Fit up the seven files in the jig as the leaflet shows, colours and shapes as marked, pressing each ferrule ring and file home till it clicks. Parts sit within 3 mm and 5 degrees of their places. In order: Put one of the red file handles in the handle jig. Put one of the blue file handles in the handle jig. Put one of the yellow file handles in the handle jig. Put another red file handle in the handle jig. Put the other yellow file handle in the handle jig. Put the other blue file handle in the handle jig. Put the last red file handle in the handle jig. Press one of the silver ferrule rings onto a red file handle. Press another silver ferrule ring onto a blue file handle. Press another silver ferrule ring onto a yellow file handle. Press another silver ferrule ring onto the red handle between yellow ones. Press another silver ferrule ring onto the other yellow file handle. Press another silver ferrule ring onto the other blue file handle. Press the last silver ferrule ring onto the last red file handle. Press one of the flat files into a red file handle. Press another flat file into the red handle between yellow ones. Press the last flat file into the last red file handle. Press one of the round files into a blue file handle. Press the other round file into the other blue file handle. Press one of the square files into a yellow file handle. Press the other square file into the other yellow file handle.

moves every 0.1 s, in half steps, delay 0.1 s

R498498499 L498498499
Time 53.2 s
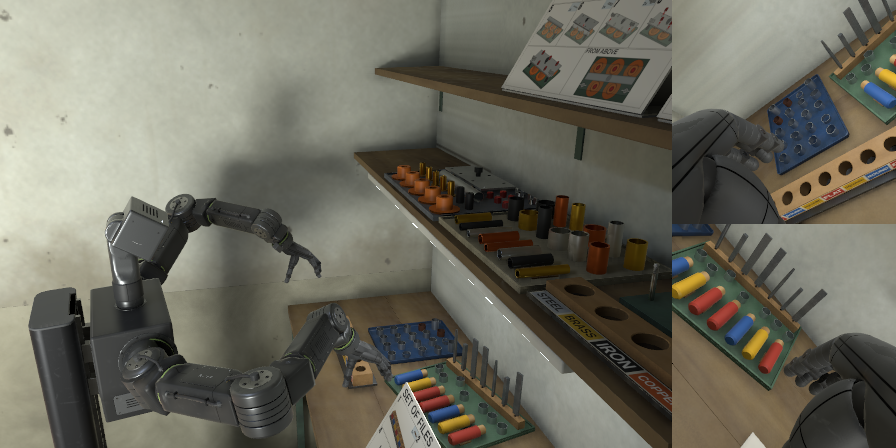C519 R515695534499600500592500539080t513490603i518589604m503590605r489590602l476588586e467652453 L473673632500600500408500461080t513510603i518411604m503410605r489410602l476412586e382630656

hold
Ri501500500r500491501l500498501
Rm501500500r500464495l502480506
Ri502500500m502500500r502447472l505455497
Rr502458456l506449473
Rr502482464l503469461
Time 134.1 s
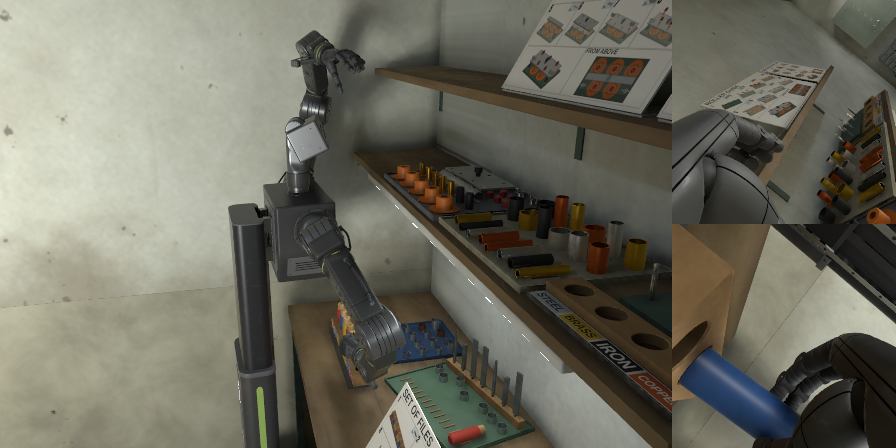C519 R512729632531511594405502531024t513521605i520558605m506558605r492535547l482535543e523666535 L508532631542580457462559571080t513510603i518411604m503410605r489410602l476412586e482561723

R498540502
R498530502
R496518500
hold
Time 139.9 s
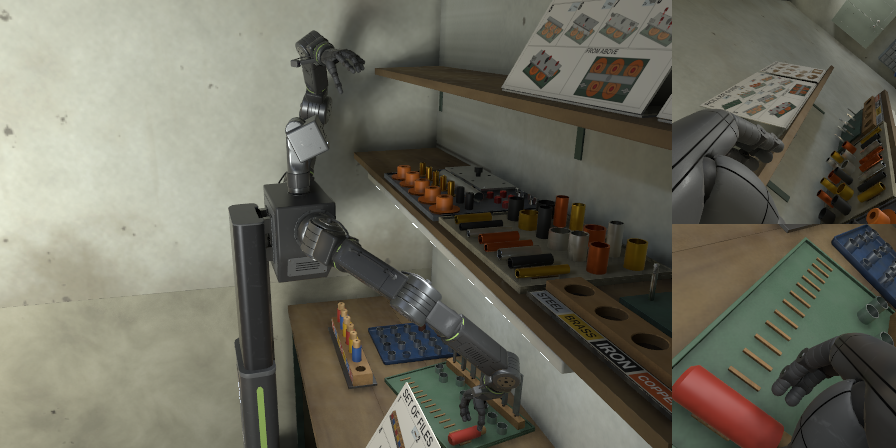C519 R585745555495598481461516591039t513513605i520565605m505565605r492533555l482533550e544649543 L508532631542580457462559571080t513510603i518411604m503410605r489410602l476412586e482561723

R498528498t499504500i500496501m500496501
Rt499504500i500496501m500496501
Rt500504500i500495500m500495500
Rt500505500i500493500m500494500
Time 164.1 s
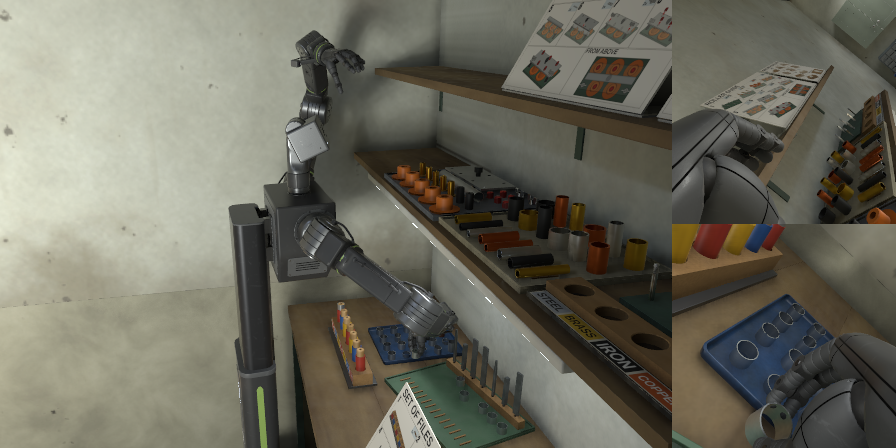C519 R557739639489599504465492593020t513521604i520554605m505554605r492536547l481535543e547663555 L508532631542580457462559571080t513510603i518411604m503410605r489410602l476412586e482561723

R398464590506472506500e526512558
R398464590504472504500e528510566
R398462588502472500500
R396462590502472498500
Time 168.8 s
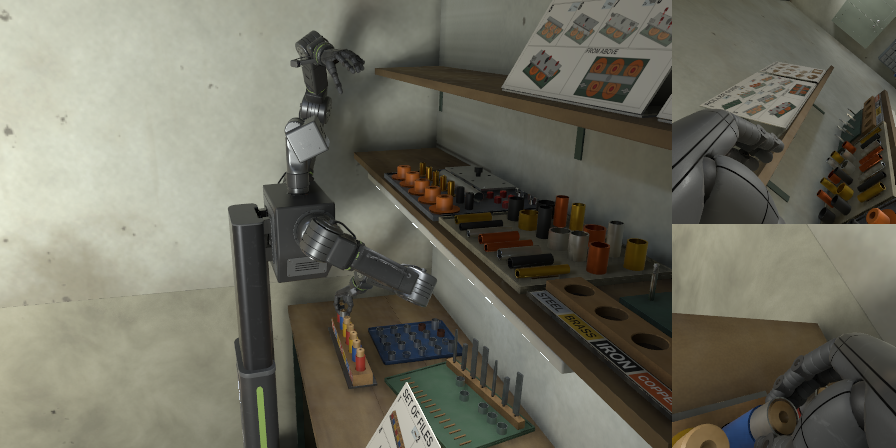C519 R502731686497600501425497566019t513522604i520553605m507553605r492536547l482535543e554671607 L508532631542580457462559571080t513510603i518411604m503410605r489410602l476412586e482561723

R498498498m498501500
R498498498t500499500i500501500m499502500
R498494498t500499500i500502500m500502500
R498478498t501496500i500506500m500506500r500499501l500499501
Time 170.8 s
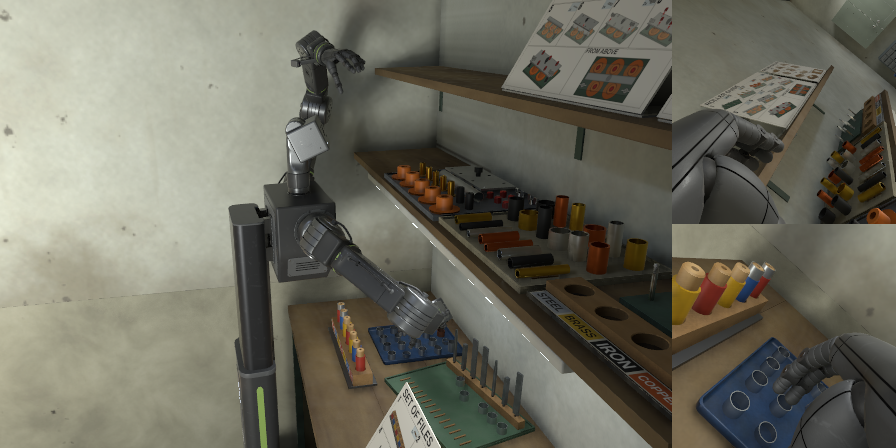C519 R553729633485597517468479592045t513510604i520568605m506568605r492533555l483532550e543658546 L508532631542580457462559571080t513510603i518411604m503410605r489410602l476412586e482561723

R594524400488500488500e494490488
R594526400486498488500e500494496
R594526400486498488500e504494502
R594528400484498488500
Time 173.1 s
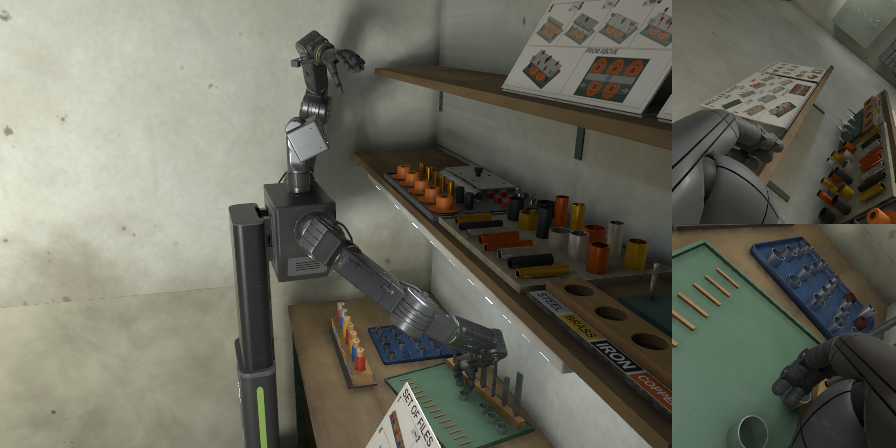C519 R588743596500600500467500594040t513513604i520565605m506565605r492533555l483532550e544660548 L508532631542580457462559571080t513510603i518411604m503410605r489410602l476412586e482561723

R498534502t500504500i500495500m500495500
R498522502t500504500i500495500m500495500
Rt500504500i500495500m500495500
Rt500504500i500495500m500495500
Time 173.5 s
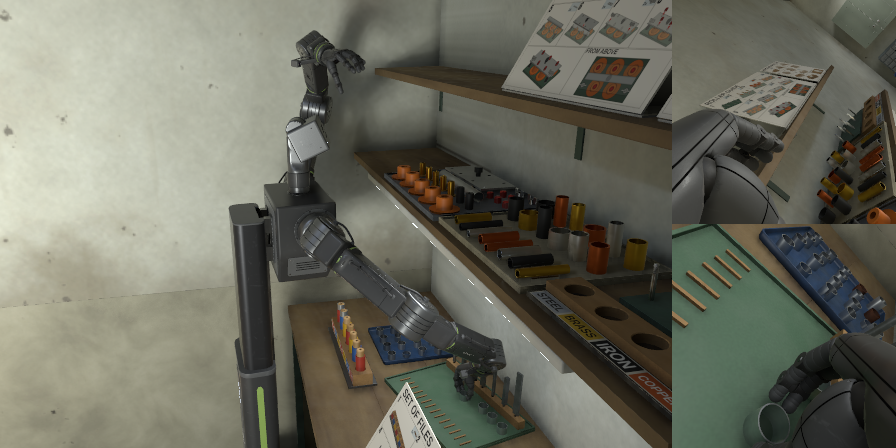C519 R589750596500600500467500594028t513518604i520559605m506559605r492533555l483532550e544664551 L508532631542580457462559571080t513510603i518411604m503410605r489410602l476412586e482561723

Rt500504500i500495500m500495500
Rt500499500i500495500m500497500
Rt500504499i500499499m500498499
R498498500t501510498i500498499m499497498r500501498l500501499
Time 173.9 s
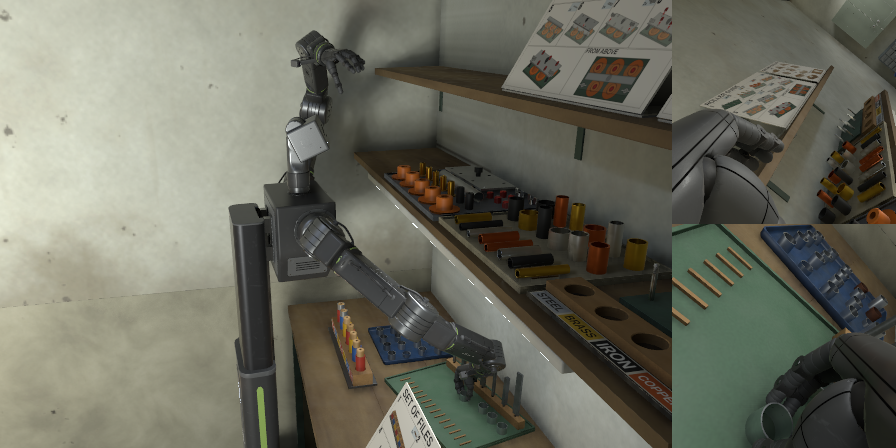C519 R589750596500600500467500594022t513519605i520554606m506555606r492533555l483532550e544664552 L508532631542580457462559571080t513510603i518411604m503410605r489410602l476412586e482561723

Rt501512498r500500497l500500498
Ri499496499m500496499
Rt500509498i499495499m500495499r500500498l500500498
R496498500r500500498l501500498
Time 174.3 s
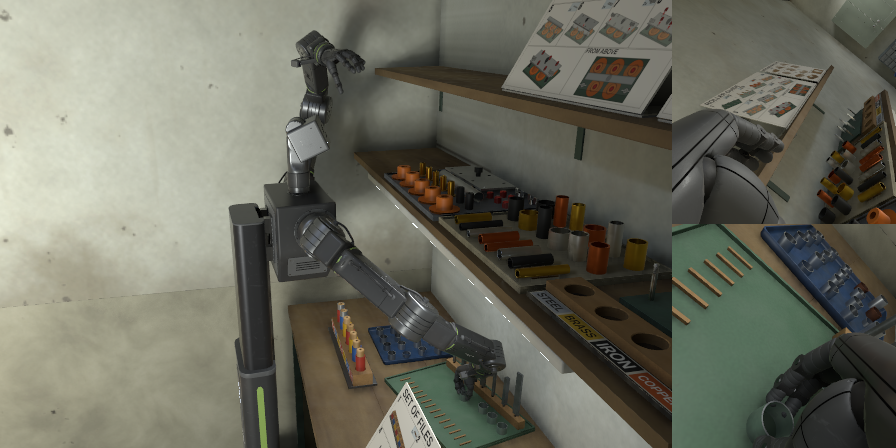C519 R589750596500600500467500594020t513522604i520555605m505555605r492534553l482533548e544664551 L508532631542580457462559571080t513510603i518411604m503410605r489410602l476412586e482561723

Rr500500498
Rm500495498r500500498l500500498
hold
Rr500500498l500500498
hold
R492488508500498502500
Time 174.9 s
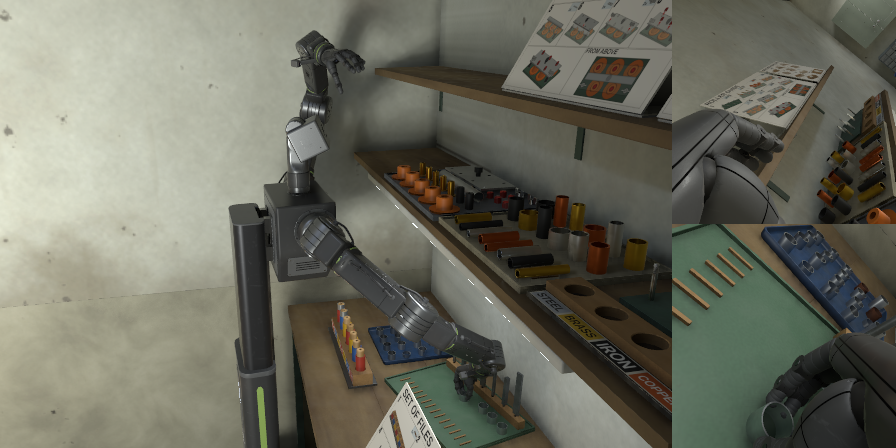C519 R588750596500600500467500594020t513521604i520554605m505554605r492534549l482533545e544664551 L508532631542580457462559571080t513510603i518411604m503410605r489410602l476412586e482561723

R482470518498494504500r499501499l500501499e506478490
R460458538498484506500
R434458560496472510500
R414464580496462514500
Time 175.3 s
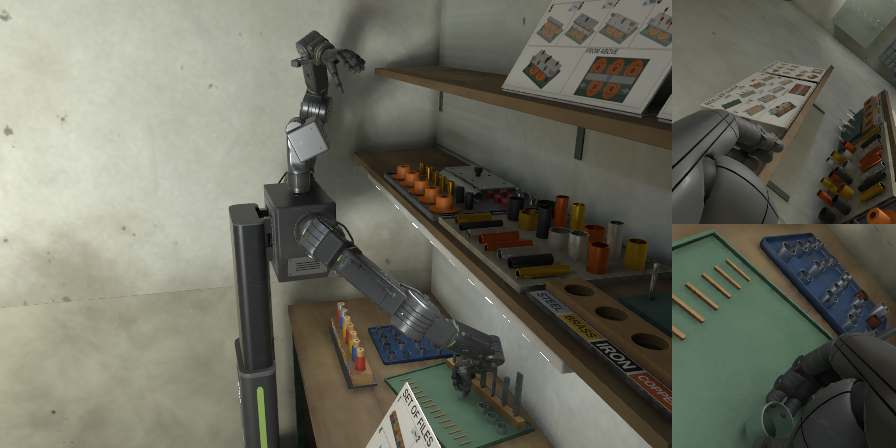C519 R586747598498600499464500593020t513521604i520554605m505554605r492534548l482534543e544661550 L508532631542580457462559571080t513510603i518411604m503410605r489410602l476412586e482561723

R404468590494458518500r500501499l500501499
R400470594494458518500e526498534
R398470596496458516500e528502542
R396470596498458514500e528504546
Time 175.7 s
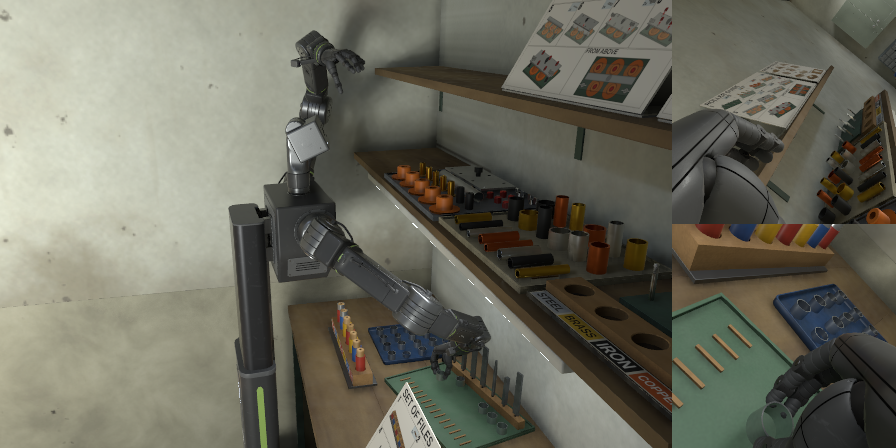C519 R572741612491599495444499583020t513521604i520554605m505554605r491535547l482535543e547660552 L508532631542580457462559571080t513510603i518411604m503410605r489410602l476412586e482561723

R396470596498458512500e528508552
R396468596500460508500e526512556
R396466594502464504500e526510558
R396466594504466502500e524510560
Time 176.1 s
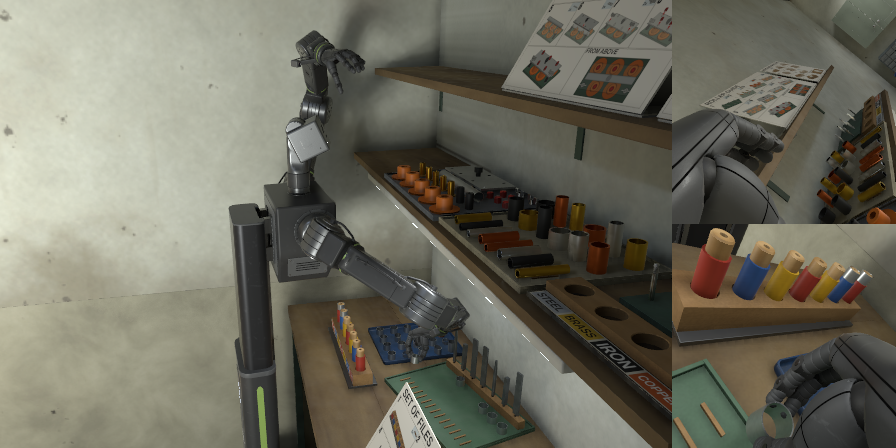C519 R555737627486599491426496568020t513521604i520554605m505554605r492535547l482535543e551660560 L508532631542580457462559571080t513510603i518411604m503410605r489410602l476412586e482561723

R396464592506468500500e524508566
R396462592506468498500
R394460590508470494500
R394462590510472492500
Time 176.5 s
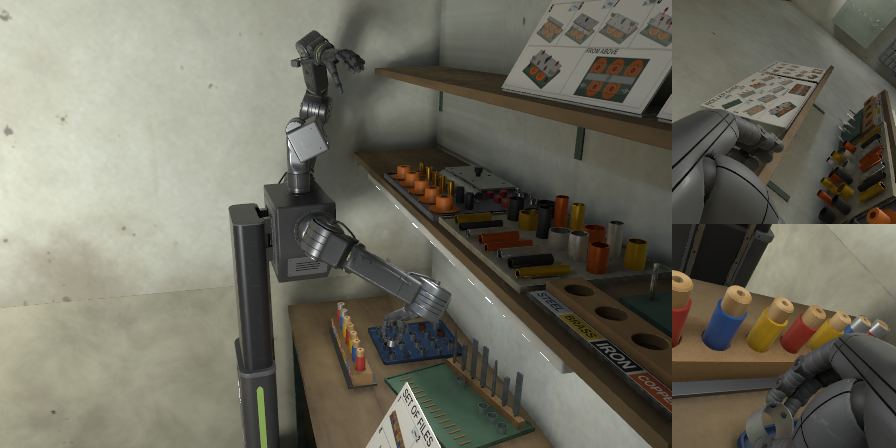C519 R538731643488599490415494552020t513521604i520554605m505554605r492535547l482535543e555662570 L508532631542580457462559571080t513510603i518411604m503410605r489410602l476412586e482561723

R396462590512472490500
R396462590512472490500
R396464588512472490500e508506608
R402472582512474492500e502502610
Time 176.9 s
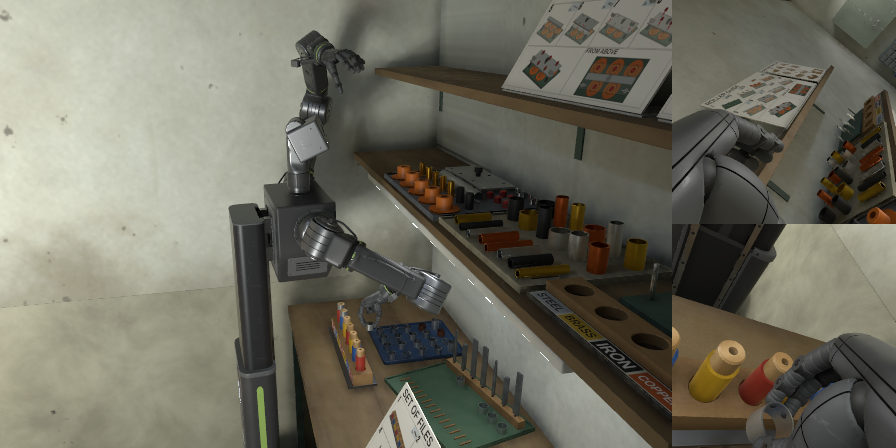C519 R523726656493600494408496539020t513521604i520554605m505554605r492535547l482535543e558664585 L508532631542580457462559571080t513510603i518411604m503410605r489410602l476412586e482561723

R414482572510474492500e494506602
R436492554508480494500e490508578
R462498530
hold
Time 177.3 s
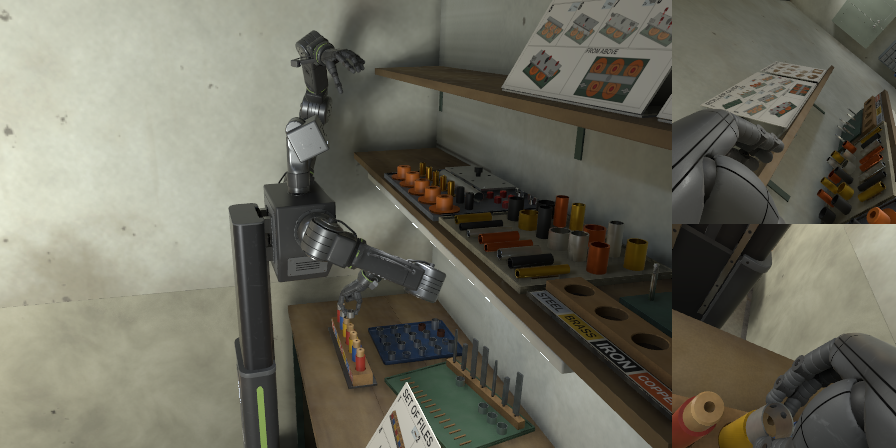C519 R507721671500600499403500522020t513521604i520554605m505554605r492535547l482535543e558665602 L508532632542580457462559571080t513510603i518411604m503410605r489410602l476412586e482561723

hold
hold
hold
hold
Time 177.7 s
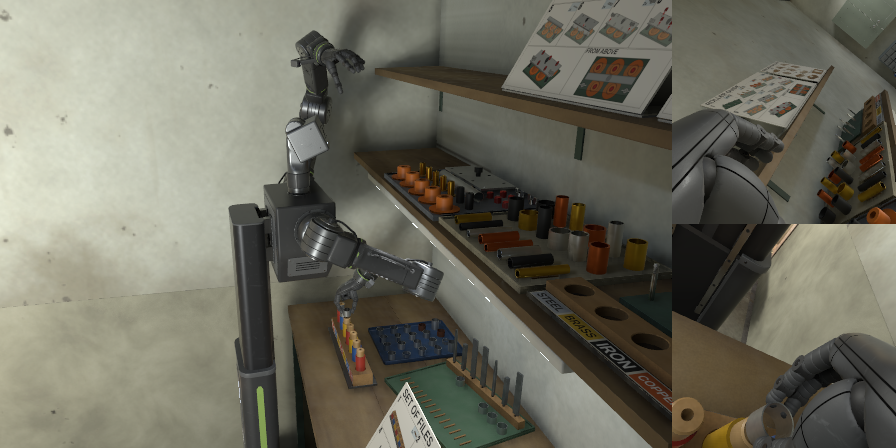C519 R505721672500600500402500520020t513521604i520554605m505554605r492535547l482535543e557665604 L508532632542580457462559571080t513510603i518411604m503410605r489410602l476412586e482561723

R498498500
R498502500498500500500
R498508502494500498500
R496518502492500498500
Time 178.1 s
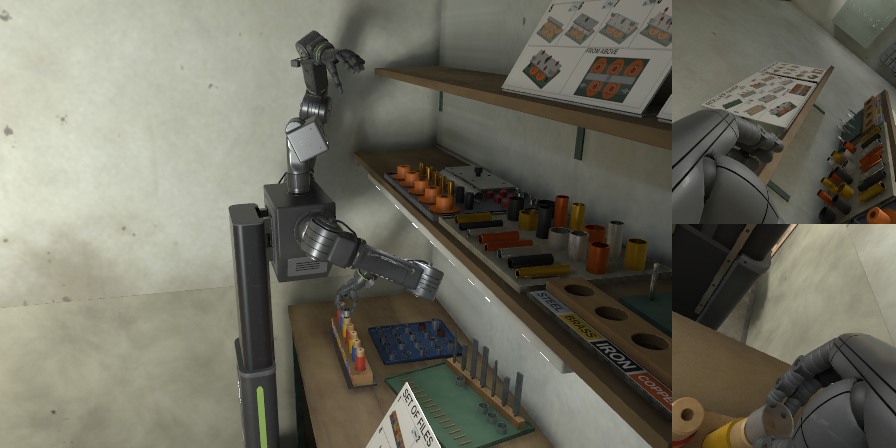C519 R505721673500600500402500521020t513521604i520554605m505554605r492535547l482535543e557665604 L508532632542580457462559571080t513510603i518411604m503410605r489410602l476412586e482561723

R496526500
R498530498
R498532498
R498526498
